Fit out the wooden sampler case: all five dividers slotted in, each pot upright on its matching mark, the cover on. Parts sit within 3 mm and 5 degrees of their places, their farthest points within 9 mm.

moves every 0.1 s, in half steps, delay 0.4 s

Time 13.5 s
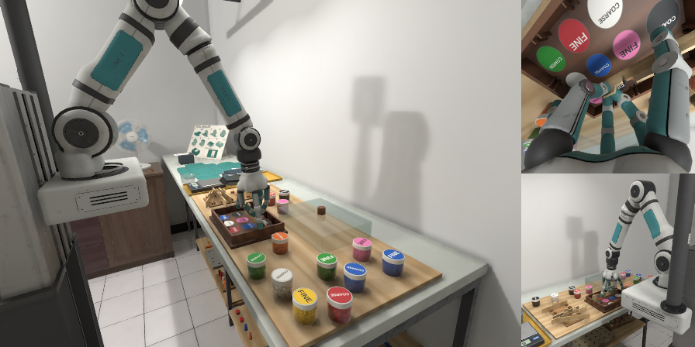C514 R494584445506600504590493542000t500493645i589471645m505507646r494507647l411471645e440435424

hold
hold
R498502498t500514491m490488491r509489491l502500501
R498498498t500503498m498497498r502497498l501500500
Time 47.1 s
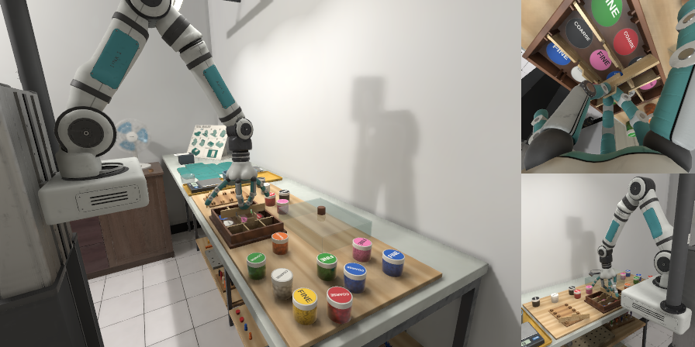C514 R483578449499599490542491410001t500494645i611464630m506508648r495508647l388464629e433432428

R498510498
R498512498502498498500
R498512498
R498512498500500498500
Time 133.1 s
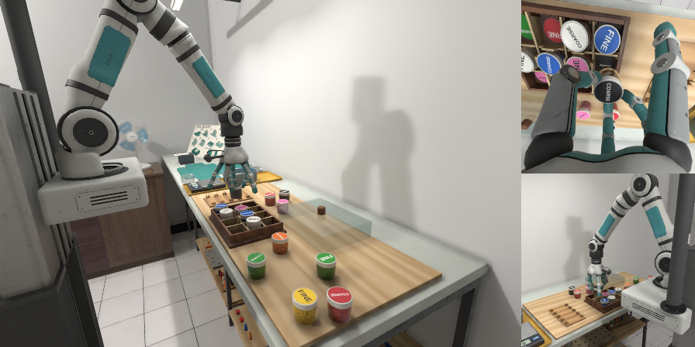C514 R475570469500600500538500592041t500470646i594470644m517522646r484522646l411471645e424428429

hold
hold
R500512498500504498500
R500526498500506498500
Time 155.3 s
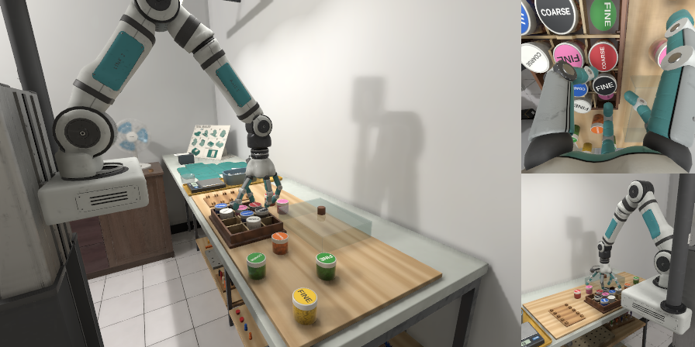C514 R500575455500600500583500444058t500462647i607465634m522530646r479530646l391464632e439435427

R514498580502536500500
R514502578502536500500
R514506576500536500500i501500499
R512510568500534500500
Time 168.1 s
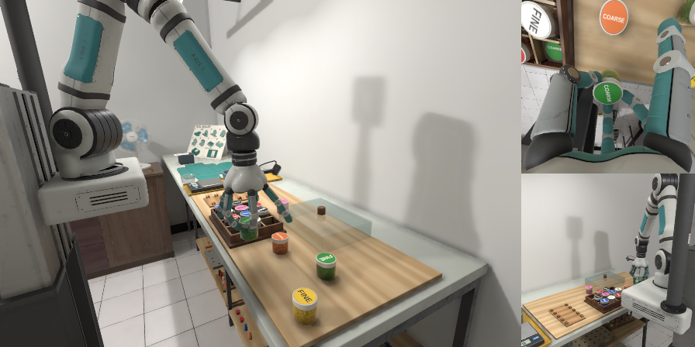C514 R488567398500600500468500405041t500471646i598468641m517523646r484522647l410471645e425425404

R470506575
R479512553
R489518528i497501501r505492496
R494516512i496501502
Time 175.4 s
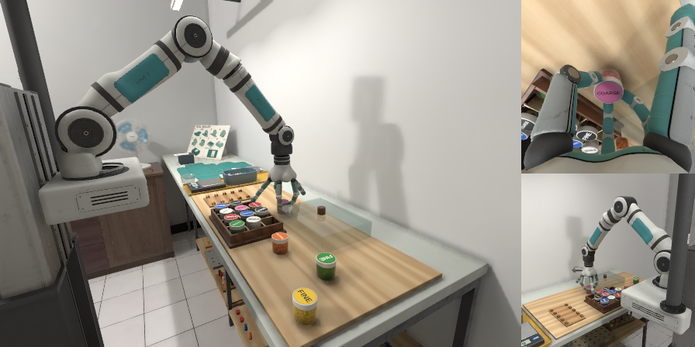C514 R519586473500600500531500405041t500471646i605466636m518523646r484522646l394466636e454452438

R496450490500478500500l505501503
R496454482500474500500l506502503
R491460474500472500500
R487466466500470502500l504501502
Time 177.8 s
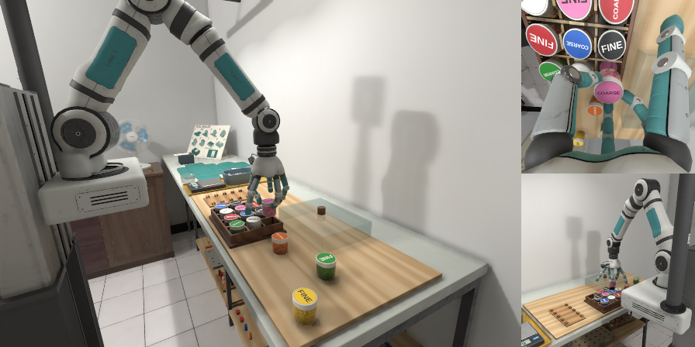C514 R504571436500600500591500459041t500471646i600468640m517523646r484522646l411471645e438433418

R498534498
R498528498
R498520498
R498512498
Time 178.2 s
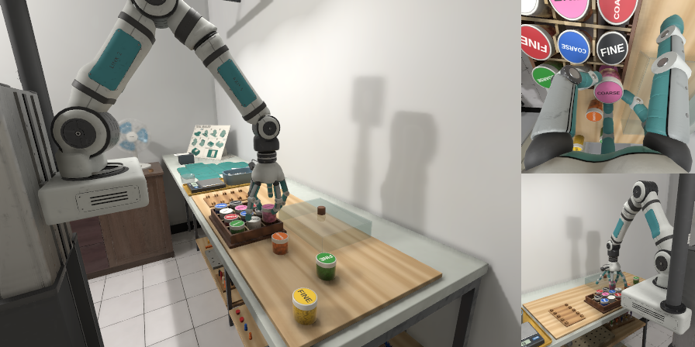C514 R504578436500600500591500459041t500471646i600468640m517523646r484523646l411471645e443436419

hold
hold
hold
R500500500t500506498m497496499r503496499
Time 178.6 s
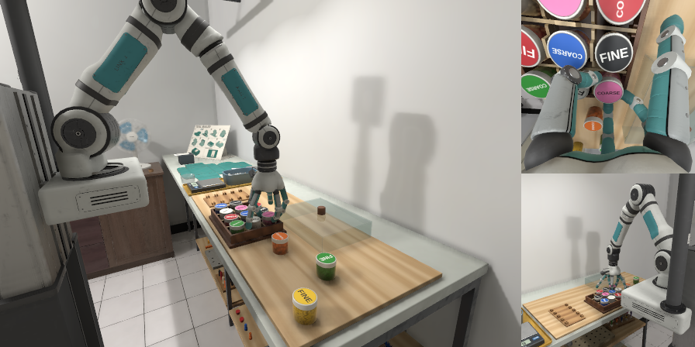C514 R504583436500600500591500459041t500471646i600468640m517523646r484523646l411471645e446438420

R500502500t500501500m500499500r500499500
Rt500499500m500501500r500501500
Rm500501500
Rt500499499m501501499r500501499
R498496498t500499500i501500499r499501500l498499499
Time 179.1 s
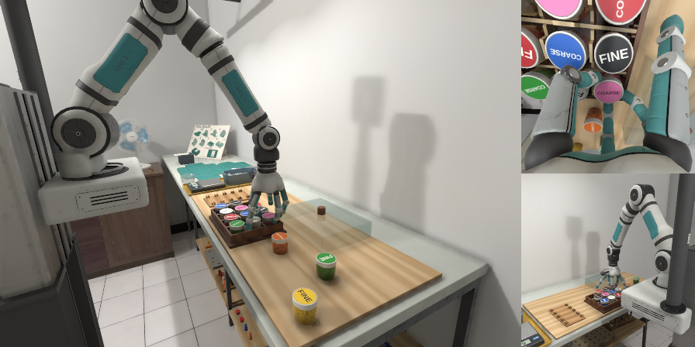C514 R504584436500600500591500459042t500471647i600468640m518524647r483523647l411471645e446438420

R498478498t500495500i502499499m503504500r496504500l497499499
R500458496t500494500i507498494m504505500r495506500l487496493
R506456486500496500500i509497493r496505500l484495491
R511464472500492502500i509497492m501502500l485495490
R523474455500488500500i507498494l489496491
R532482437500486500500l496498496
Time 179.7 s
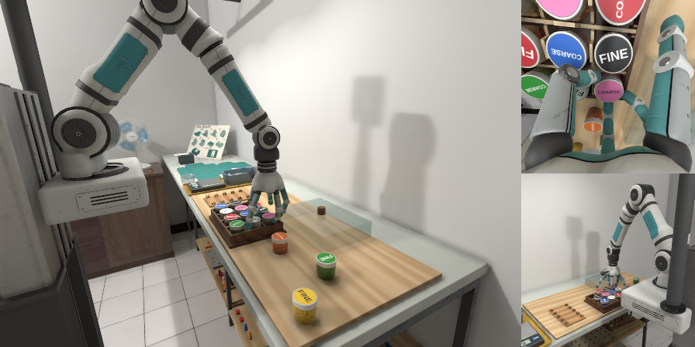C514 R504581436500600500591500459050t500466647i601467639m520527646r481526647l409470644e443436419

R542490421500484500500i503499497l494498495
R548494409500484500500
R551498403500482500500
R551498401500482500500
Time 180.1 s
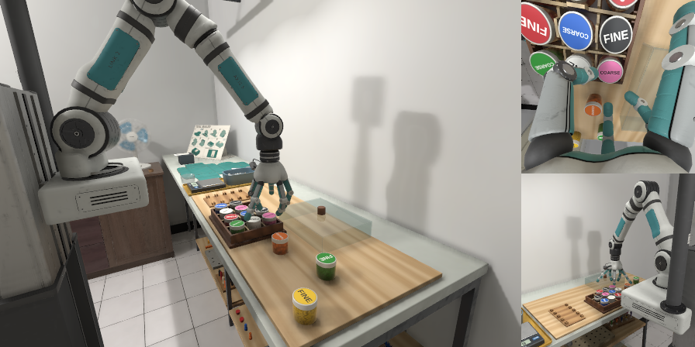C514 R508574429500600500594500465058t500463646i610464631m522530646r478530647l393465635e442435415

R551498401498482500500l497499497
R551500403498482498500
R548504409498482498500
R544506417500484500500
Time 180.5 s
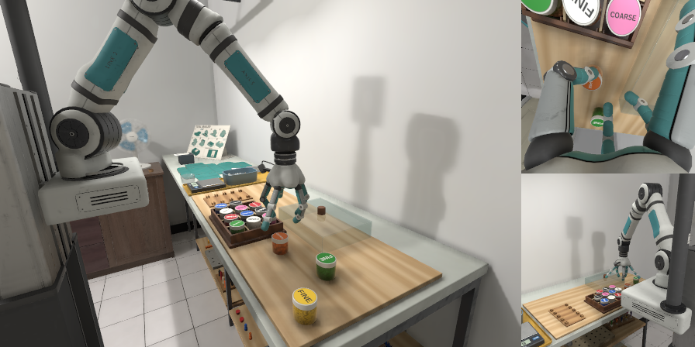C514 R519573409500600501598501478058t500463646i612464629m522530646r478530647l389464631e448438406

R534512433500486500500
R527518449498490498500
R513522470498492498500
R506524486
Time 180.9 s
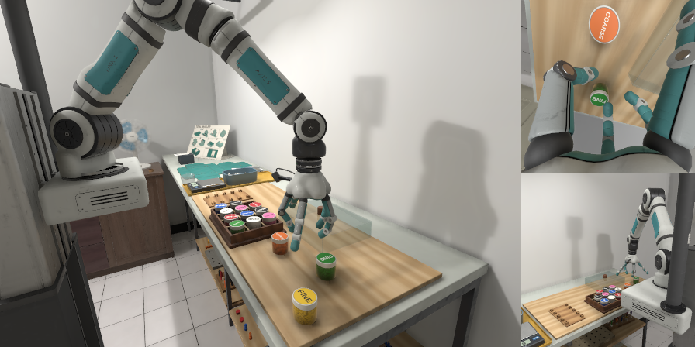C514 R529574388500600500600500491058t500463646i613463629m522530646r478530647l389464631e455444397

R500516496
hold
hold
R498498500
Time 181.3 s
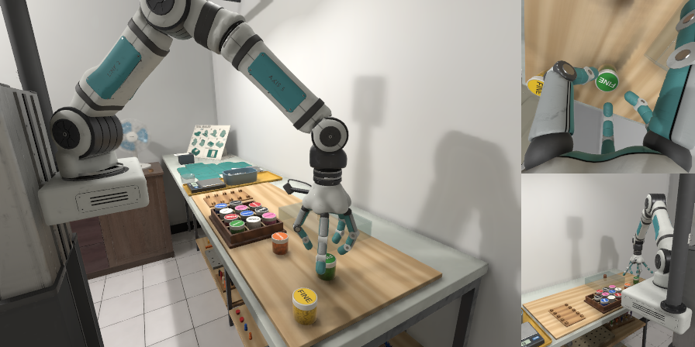C514 R534578379500600501600500499058t500463646i613463629m522530646r478530647l389464631e459449393

R498502500t500501500r501498500
R498518500500498500500t500505500m498497500r503496500
R498534502r503496500
R498530502t500505500m497497500r503496500
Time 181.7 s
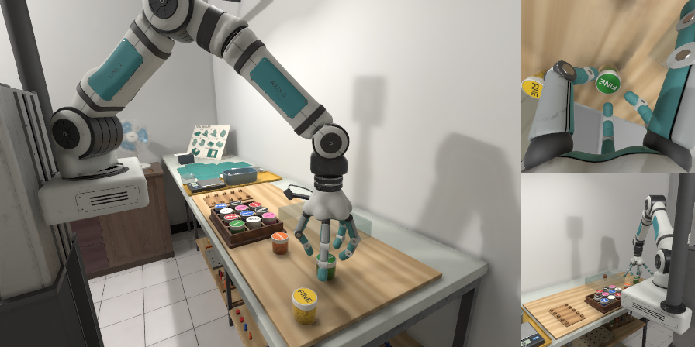C514 R535580378500600500600500499058t500463646i613463629m522530646r478530647l389464631e459450393

R498516502t500504500m497497500r503496500
R498506500t500504500m498497500r503496500
Rt500505500m498497500r503495499
Rt500499500m498497500r500500499
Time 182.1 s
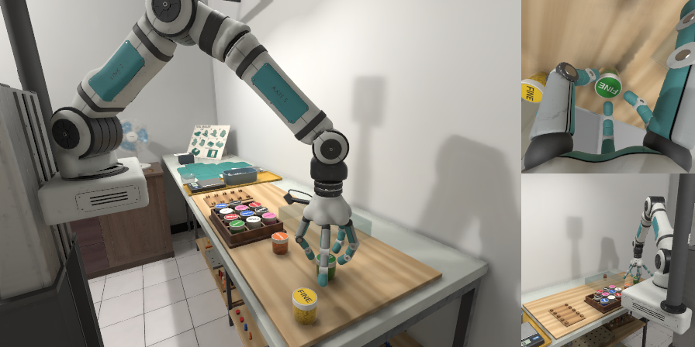C514 R535585379500600500600500500051t500468646i613463629m520528646r480527647l389464631e462453393

Rt500499500m498497501
Rt500504499m500499500r502497499l499500499
R496496500t500509497i498501502m498497498r505493498l501500500
R496492500t500513495i495501504m496494496r506491496l504501503
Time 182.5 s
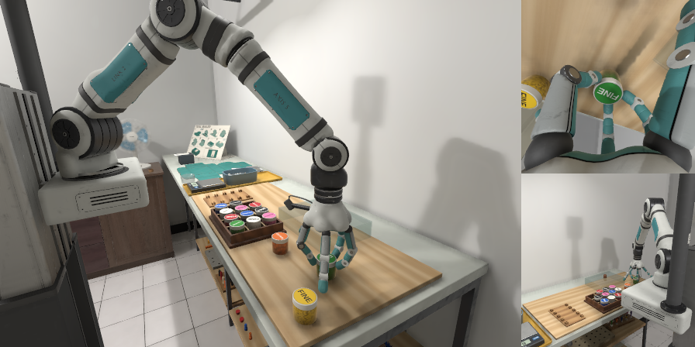C514 R535586379500600500600500500044t500470647i613463629m517524647r482524647l389464631e462453393

R498486500i494502505m495492496r506490496l506502505
R498474500i494502505l505502504
R498462500500498500500i494502505l503501502
R496452504500492500500i494502505l501501501
R494448508500486500500i494502504m495493497
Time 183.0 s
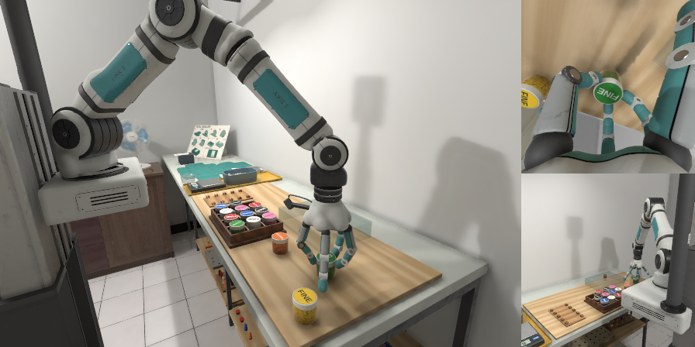C514 R535585379500600500600500500041t500472647i609465632m517524646r483524647l396466637e462453393

R490452514500484500500i494502504l499500499
R487456520500482500500i494502504
R485462528500482500500i493502504
R481470535500480500500i493502504l503501502
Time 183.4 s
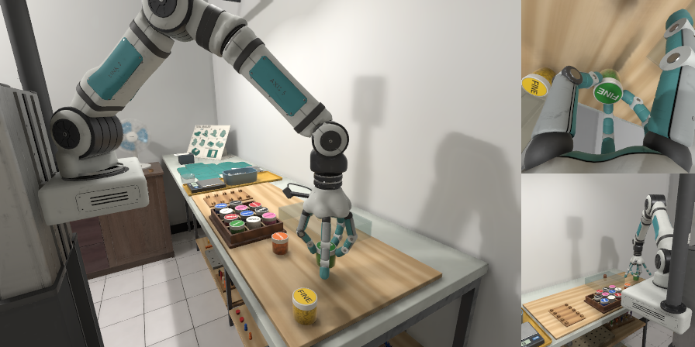C514 R534576379500600500600500505041t500472647i602467638m517523646r483524647l400468640e457448394

R477476541500478500500i493502504l504501503
R475480547500476500500
R471486553500474500500l501500500
R466490561500474500500r506490495l497499498
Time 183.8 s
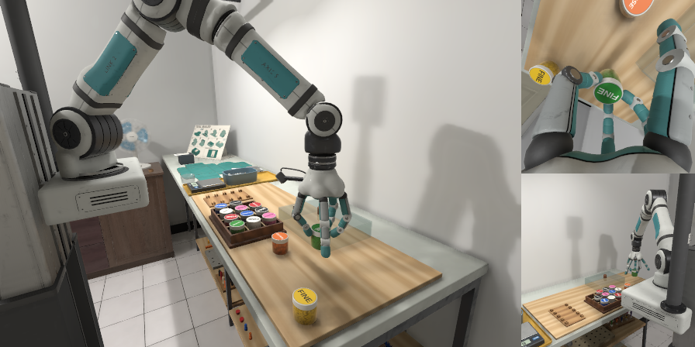C514 R531568385500600500598500519041t500472647i594469643m517523646r483524647l401468640e452442397

R460492573502472500500
R454496583502470500500
R452498589500470500500
R450498591500470500500
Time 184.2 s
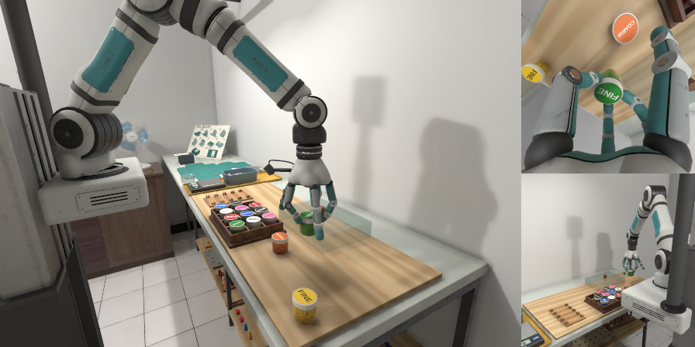C514 R525565399500600500592500540041t500472647i589471645m517523646r483523647l404469643e447437402

R450498591500470502500
R450498591502470502500
R450498591502472500500
R450498591502472500500
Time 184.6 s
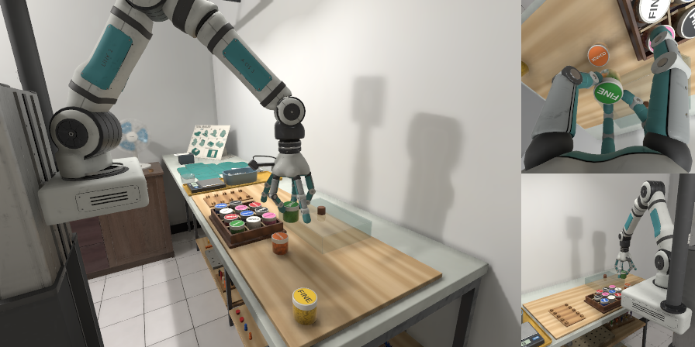C514 R516565416500600500582500558041t500472647i589471645m517523646r484523647l401468640e441433410

R452498591500474500500
R452498589500476500500
R450498589502476500500
R450498589502478502500
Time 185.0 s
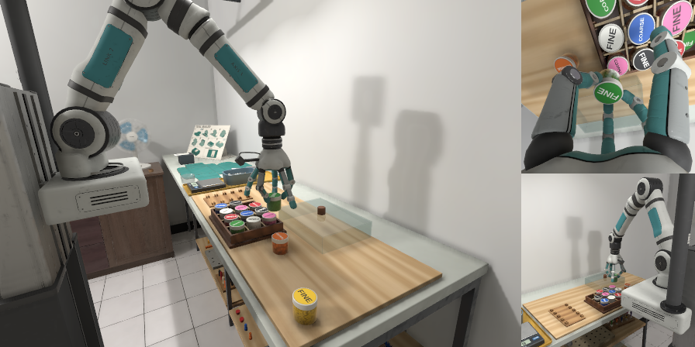C514 R506565437500600500567500574041t500472647i589471645m517523646r484523647l401468640e435431417

R454502585502480502500
R458506579502482500500
R466510565502484500500r505489495
R473514547502484500500
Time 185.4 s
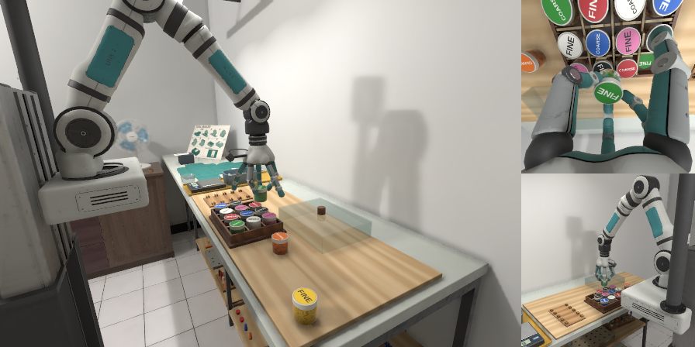C514 R495565457500600500552500585041t500472647i589471645m517523646r484523647l401468640e431430425

R485520526502488500500
R492522512500494500500
R498514502500498502500
R500504498
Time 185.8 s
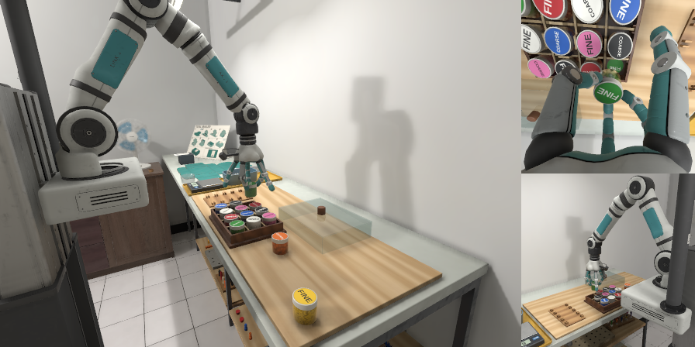C514 R488568472500600500541500591041t500472647i589471645m517523646r483523647l401468640e430431431

R500498496502500500500
R498498496
hold
hold
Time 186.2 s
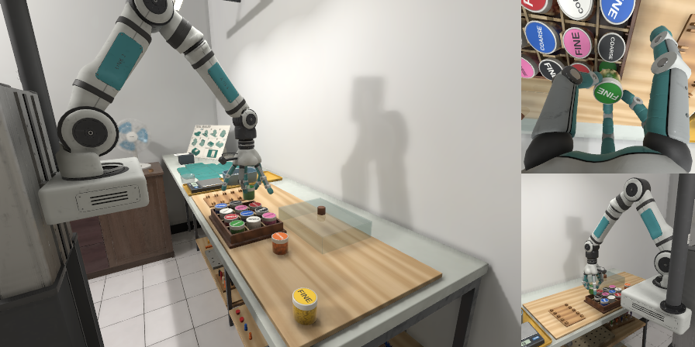C514 R487571474500600500538500592041t500472647i589471645m517523646r483523647l401468640e432433433

R500512496
R500526496
R500534496
R500536496
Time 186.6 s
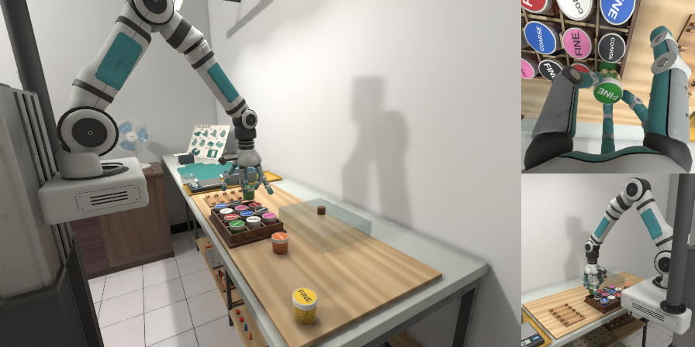C514 R487571474500600500538500592041t500472647i589471645m517523646r483523647l401468640e432433433

R500534496
R500528498
R498520498
R498512498
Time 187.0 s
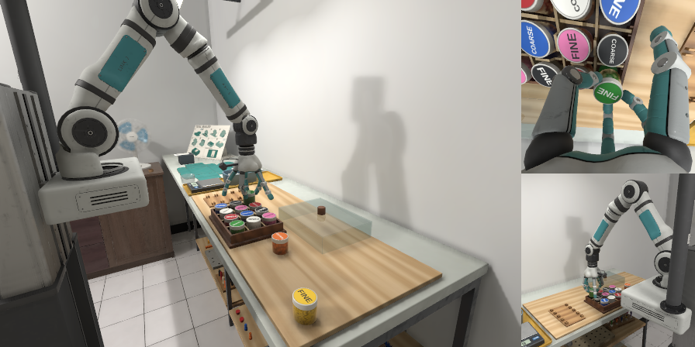C514 R487578474500600500538500592041t500472647i589471645m517523646r483523647l401468640e436436436

hold
hold
hold
R500500496t500505498m498497499r503495498
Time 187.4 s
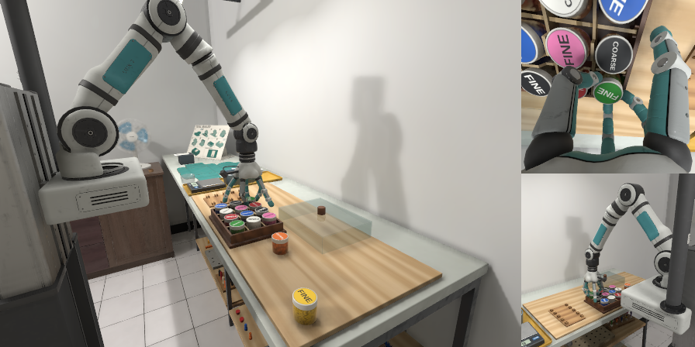C514 R487583474500600500538500592041t500472647i589471645m517523646r483523647l401468640e438439438

Rt500500501m500499500r500499500
Rt500499500m500501500r500501500
R498500498m500501500r499501500
Rt500500499m500501500
R500496498t500499500m501501500r499501500
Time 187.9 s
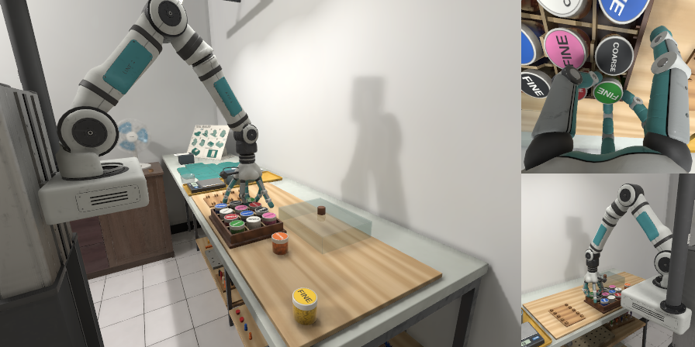C514 R487584474500600500538500592042t500471647i589471645m517524646r483523647l401468640e439439438

R500476496t500495500i502500499m503504500r497504500l499500499
R500456496t500492500i512496493m504506500r496505500l494498495
R502448494t500494500i517494489m503504500l491497493
R506450492i517494488l491497493
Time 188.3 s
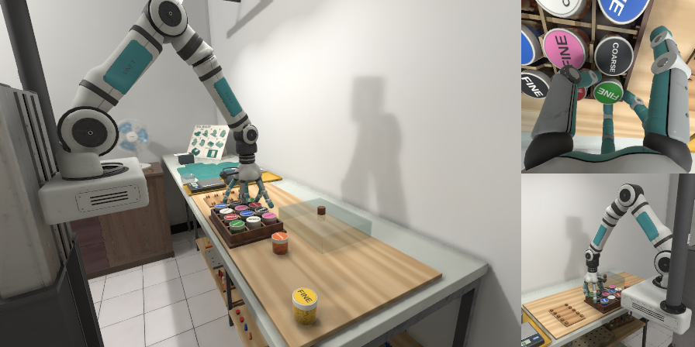C514 R487584474500600500538500592045t500470647i589471645m518525647r482525647l401468640e439439438

R516456490i512496491
R526462483i508498494l492497493
R531468477
R537474473i502500498l494498494
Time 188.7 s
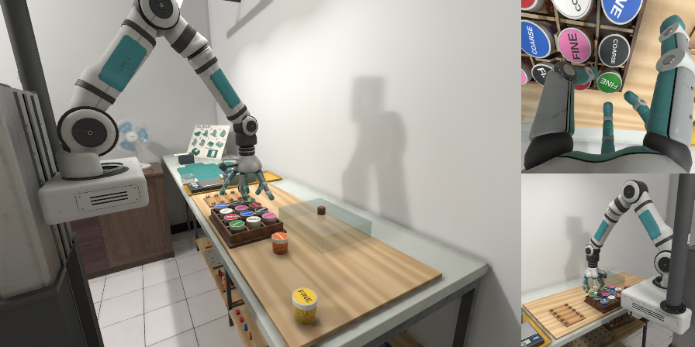C514 R488574473500600500538500592058t500463647i604466636m522530647r478530647l395466637e434434434

R547480469
R555486464l498499498
R565490458i503499497l498499498
R573494452l496499496
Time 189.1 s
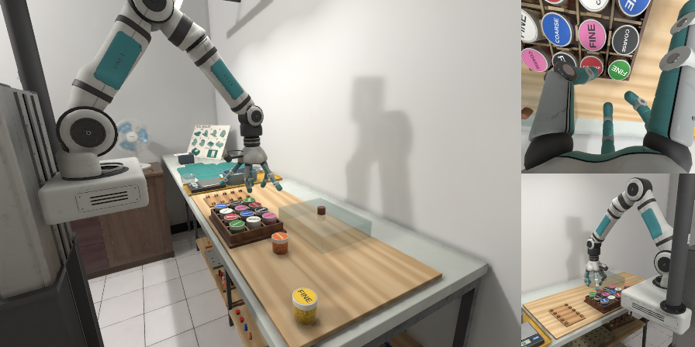C514 R495567469500600501538500592058t500463647i612464630m522530647r478530647l389464631e433433430

R583498446
R588498444
R590498442
R588498444l498499498
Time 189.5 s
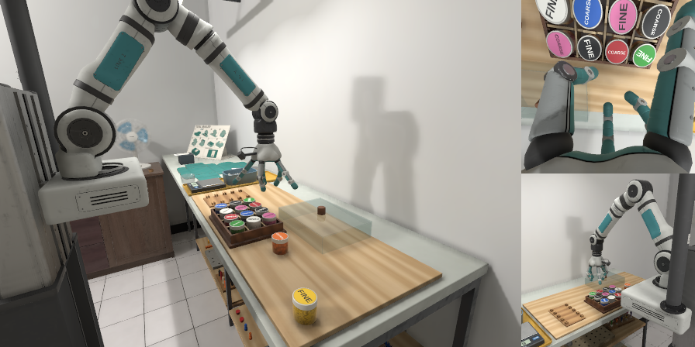C514 R511565459499600501538500592058t500463647i611464631m522530647r478530647l389464631e439435427

R586500444
R585504446l497499497
R573508452
R555512462
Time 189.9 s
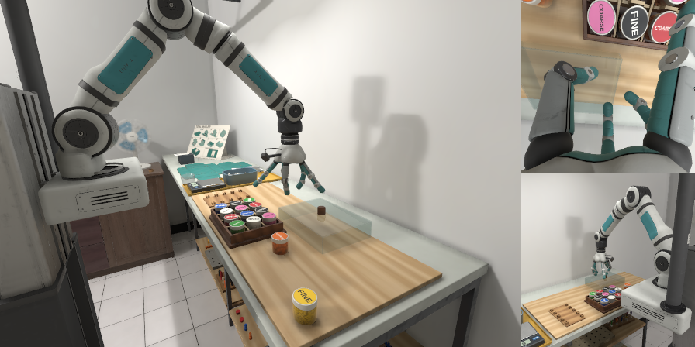C514 R528565448499600501538500592058t500463647i612464630m522530647r478530647l390464631e450442423

R533518477
R516520490
R504512498
R500504498
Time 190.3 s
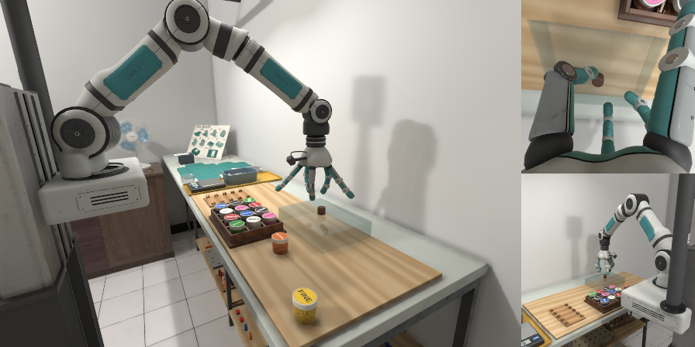C514 R544567438499600501538500592058t500463647i612464630m522530647r478530647l389464631e460450420

hold
hold
R498506500t500503500i501499499m499498500r502498500l498499498
R498516502t500506500m497496500r504495500
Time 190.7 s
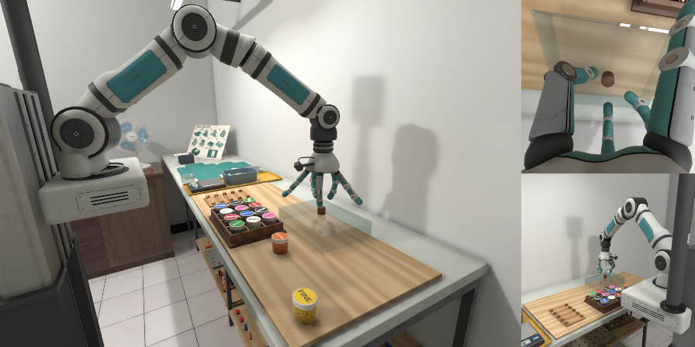C514 R547570436500600500538500592058t500463647i612464630m522530647r478530647l389464631e462453419

R498524502t500506500m497496500
R498524500t500506500i501500499m497496500r504495500
R498522498t500506500m497496500r504495500
R498516498500500498500t500506500m497496500r504495500
R498514498t500506500m497496500r504495500
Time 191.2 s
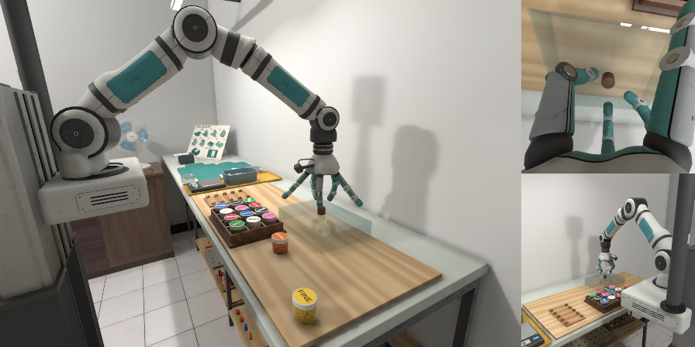C514 R547573437500600500538500592051t500467647i612463630m520528647r480527647l388463630e463455420

R498510498t500506500m497496500r504495500
R498508500t500506500m497496500r504495500
R498504500t500506500m497495500r504495500
R498502498t500506499m497495499r504494499
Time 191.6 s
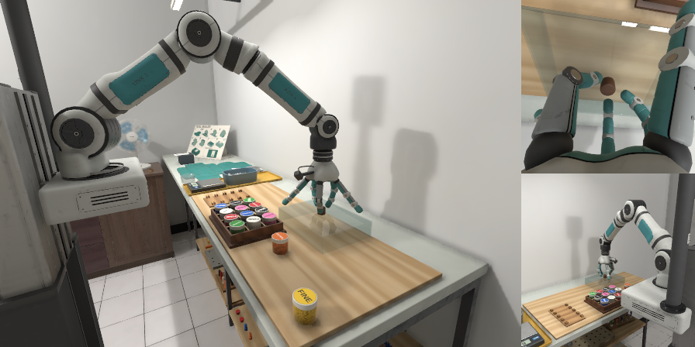C514 R547577437500600500538500592038t500474647i611464631m517523647r485521647l388463630e465456420

Rt500501499m497495500r504494499
Rm497496500r500498499
Rm498498500
Rt500512495i500500499m496495496r506492495l501500501
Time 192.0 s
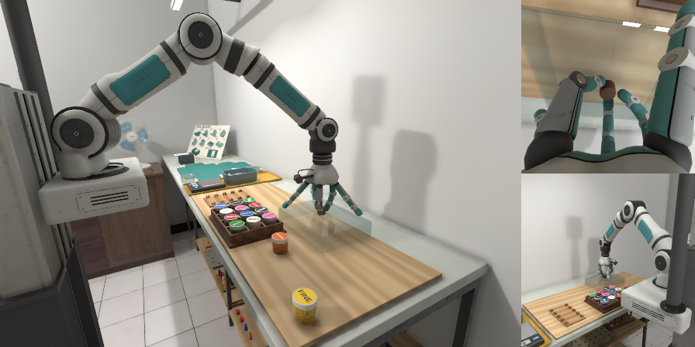C514 R547579437500600500538500592025t500481648i611464631m513518647r489516648l388463630e465457420

Rt500520490i498501502m492489492r511485491l504501503
Rt500520489i495502505r511485490l507503506
R498496500t500518490i494502505m492489492
R498492500i494502505l506502505
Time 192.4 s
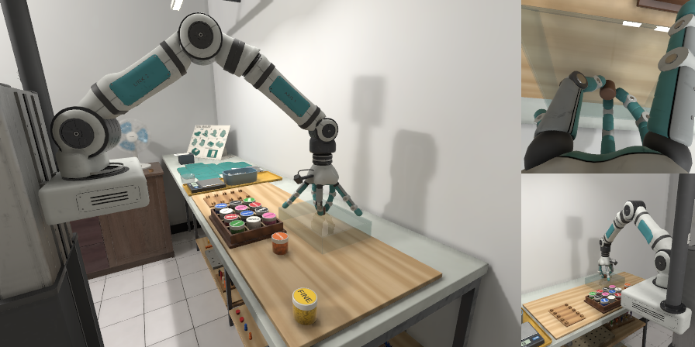C514 R547579437500600500538500592021t500481647i611464631m511515647r489515647l388463630e465457420

R498486500i495501504l506502505
R498472500t500520488m490487491r511483489l506502504
R498458498t500522486i498501502m489485489r512481487l506502504
R496448498t500524484m488484488r513479485
